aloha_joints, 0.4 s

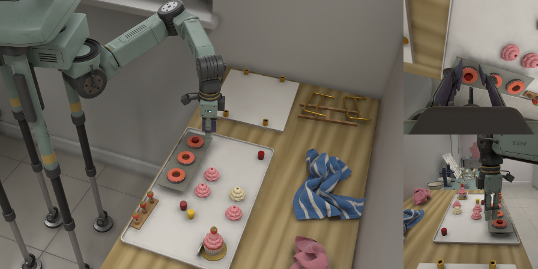R joints -48 106 78 114 70 93 108, 646 -91 908, 0 0 -100, 7 -100 0, 35. Torso joints 592. Camera 783 -1217 1940, -10 73 -68, 99 14 0
[-0.833, 1.857, 1.369, 1.985, 1.227, 1.631, 1.879, 0.29, 0.592]

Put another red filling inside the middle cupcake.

[-0.647, 1.828, 1.462, 1.596, 1.313, 1.669, 2.141, 0.29, 0.592]
